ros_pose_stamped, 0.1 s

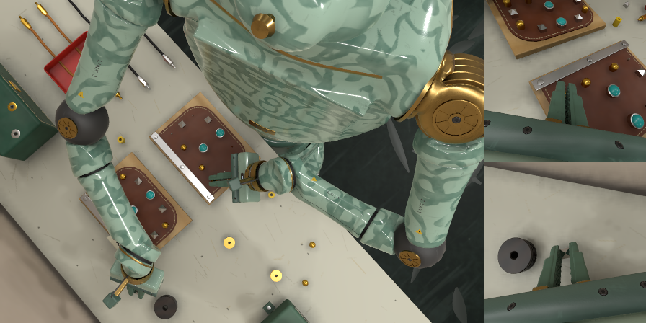R 601 -109 31, 55 5 -83, 9 -100 1, 13. L 282 -57 47, 36 -68 -64, -88 -47 -1, 4. Base. Camera 309 36 1125, -9 -5 -99, -44 90 -1
right_pose: {position: {x: 0.6012, y: -0.1085, z: 0.0310}, orientation: {x: -0.957, y: -0.046, z: -0.288, w: 0.011}}
right_gripper: {position: 0.0132}
left_pose: {position: {x: 0.2821, y: -0.0567, z: 0.0472}, orientation: {x: 0.775, y: -0.469, z: 0.364, w: 0.216}}
left_gripper: {position: 0.0035}
base: {forward: 0.0000, left: 0.0000, turn_left: 0.000}

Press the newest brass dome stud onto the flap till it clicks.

right_pose: {position: {x: 0.5880, y: -0.1077, z: 0.0526}, orientation: {x: -0.955, y: -0.067, z: -0.287, w: 0.017}}
right_gripper: {position: 0.0003}
left_pose: {position: {x: 0.2821, y: -0.0558, z: 0.0363}, orientation: {x: 0.776, y: -0.469, z: 0.363, w: 0.215}}
left_gripper: {position: 0.0068}
base: {forward: 0.0001, left: 0.0000, turn_left: 0.000}
